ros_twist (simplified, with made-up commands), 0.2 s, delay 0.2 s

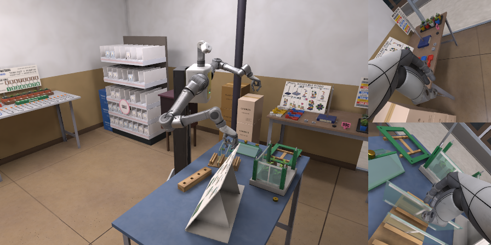R 329 -594 129, -6 1 -100, 99 -15 -6, 18, tips 16 34 134, 26 68 135, 7 68 135, -11 43 71. L 522 456 236, 0 0 -100, -98 -19 0, 18, tips 16 -34 134, 26 -68 135, 7 -68 135, -11 -44 71. Base. Camera 370 -2012 851, -21 90 -37, 98 22 -2

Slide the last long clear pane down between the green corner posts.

right_twist: {linear: {x: 0.000, y: -0.003, z: -0.002}, angular: {x: 0.00, y: 0.00, z: 0.00}}
right_gripper: {position: 0.018}
right_thumb: {thumb_x: 0.000, thumb_y: 0.000, thumb_z: 0.000}
right_index: {index_x: 0.000, index_y: 0.000, index_z: 0.000}
right_middle: {middle_x: 0.000, middle_y: 0.000, middle_z: 0.000}
right_ring: {ring_x: 0.000, ring_y: 0.000, ring_z: 0.000}
left_twist: {linear: {x: 0.000, y: 0.000, z: 0.000}, angular: {x: 0.00, y: 0.00, z: 0.00}}
left_gripper: {position: 0.018}
left_thumb: {thumb_x: 0.000, thumb_y: 0.000, thumb_z: 0.000}
left_index: {index_x: 0.000, index_y: 0.000, index_z: 0.000}
left_middle: {middle_x: 0.000, middle_y: 0.000, middle_z: 0.000}
left_ring: {ring_x: 0.000, ring_y: 0.000, ring_z: 0.000}
cmd_vel: {linear: {x: 0.000, y: 0.000}, angular: {z: 0.00}}
